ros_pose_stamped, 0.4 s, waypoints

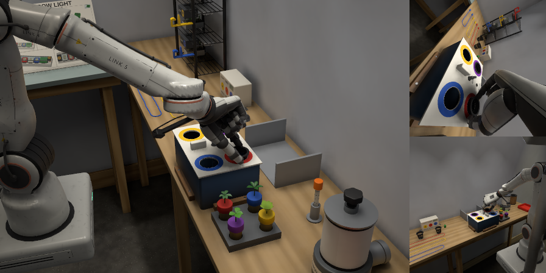R 589 1 135, 52 -14 -84, 26 96 0, 32, tips 21 30 177, 21 104 178, 9 64 89, -14 61 79, -31 60 72. Base. Camera 303 -970 800, 17 83 -52, 97 -22 -3
pose: {position: {x: 0.5894, y: 0.0009, z: 0.1351}, orientation: {x: 0.128, y: 0.952, z: -0.038, w: 0.276}}
gripper: {position: 0.0321}
thumb: {thumb_x: 0.0211, thumb_y: 0.0302, thumb_z: 0.1766}
index: {index_x: 0.0210, index_y: 0.1035, index_z: 0.1778}
middle: {middle_x: 0.0093, middle_y: 0.0636, middle_z: 0.0886}
ring: {ring_x: -0.0143, ring_y: 0.0609, ring_z: 0.0793}
little: {little_x: -0.0315, little_y: 0.0596, little_z: 0.0724}
base: {forward: 0.0000, left: 0.0000, turn_left: 0.000}

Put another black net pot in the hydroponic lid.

gripper: {position: 0.0409}
thumb: {thumb_x: 0.0210, thumb_y: 0.0236, thumb_z: 0.1766}
index: {index_x: 0.0210, index_y: 0.1091, index_z: 0.1778}
middle: {middle_x: 0.0093, middle_y: 0.0626, middle_z: 0.0966}
ring: {ring_x: -0.0143, ring_y: 0.0589, ring_z: 0.0843}
little: {little_x: -0.0315, little_y: 0.0576, little_z: 0.0764}
